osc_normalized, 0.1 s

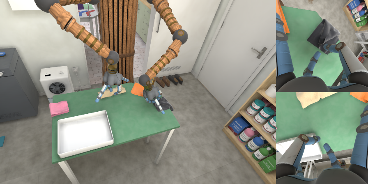R 618 -226 1058, 0 1 -100, 87 50 0, 23, tips 0 -21 179, 146 0 158, 0 21 179, -146 0 158. L 664 116 914, -1 48 -88, -3 88 48, 22, tips 0 21 179, 146 0 158, 0 -21 179, -146 0 158. Base. Camera 1398 -402 1860, -64 30 -70, 34 94 9

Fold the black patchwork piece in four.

[0.000, 0.000, 0.000, 0.000, 0.000, 0.000, 0.77, 0.000, 0.000, 0.000, 0.000, 0.000, 0.000, 0.000, 0.000, 0.000, 0.000, 0.000, 0.000, -0.013, 0.042, 0.029, -0.093, 0.002, -0.003, 0.77, 0.000, 0.000, 0.000, 0.000, 0.000, 0.000, 0.000, 0.000, 0.000, 0.000, 0.000, 0.000, 0.000, 0.000, 0.000]
